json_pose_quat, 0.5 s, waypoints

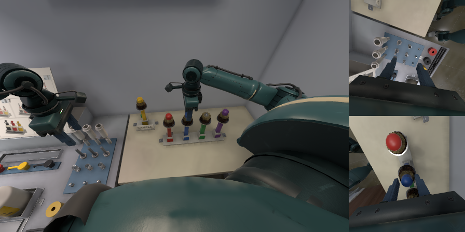R 406 -302 200, 0 0 -100, 88 -48 0, 41. L 486 119 259, 0 0 -100, -94 34 0, 54. Base. Head -31 47. Camera 97 -41 618, 58 -35 -73, -52 -85 0
{"right": {"position": [0.406, -0.302, 0.200], "rotation": [0.001, 0.860, 0.511, 0.001], "gripper": 0.041}, "left": {"position": [0.486, 0.119, 0.259], "rotation": [0.001, -0.573, 0.819, -0.002], "gripper": 0.054}, "base": [0.000, 0.000, 0.000], "head": [-0.547, 0.822]}

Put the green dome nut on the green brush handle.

{"right": {"position": [0.407, -0.300, 0.218], "rotation": [0.002, 0.861, 0.508, 0.001]}, "left": {"position": [0.485, 0.119, 0.259]}, "head": [-0.544, 0.819]}
